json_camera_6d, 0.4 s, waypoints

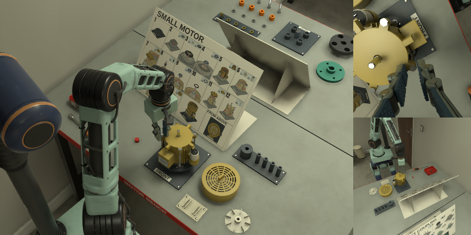R -52 55 1586, -1 62 78, -81 45 -37, 20. Base. Camera 1458, 1 -62 -78
{"arm": {"position": [-0.052, 0.055, 1.586], "rotation": [0.580, 0.641, -0.502, -0.814, 0.451, -0.365], "gripper": 0.020}, "base": [0.000, 0.000, 0.000]}

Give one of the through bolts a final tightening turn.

{"arm": {"position": [-0.033, 0.055, 1.559], "rotation": [0.769, 0.504, -0.392, -0.639, 0.600, -0.481], "gripper": 0.020}, "base": [0.000, 0.000, 0.000]}
